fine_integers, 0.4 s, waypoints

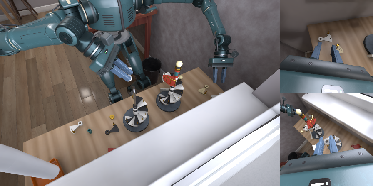R 528 -170 308, 48 52 -71, 73 -69 -1, 18. L 638 318 73, 60 -37 -70, -52 -85 1, 33. Base. Camera 833 -307 677, -49 29 -82, 53 85 -1
52805,-17011,30811,-24325,-10411,-10064,1818,63756,31802,7323,26168,-7301,10848,3252,0,0,0

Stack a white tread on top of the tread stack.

52798,-17025,30806,-24335,-10390,-10081,18,64813,33500,6323,26202,-7302,10886,3251,-17,-22,-1
